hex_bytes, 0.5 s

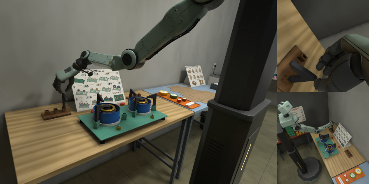R -445 336 958, -27 92 29, -75 -1 -66, 18, tips 20 38 149, 31 75 150, 8 75 150, -13 48 80. Base. Camera 503, 3 30 95, 99 -10 0

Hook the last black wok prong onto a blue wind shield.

8E07FA9E27F37F8823D6E800800800800800800800800800800800800800800800
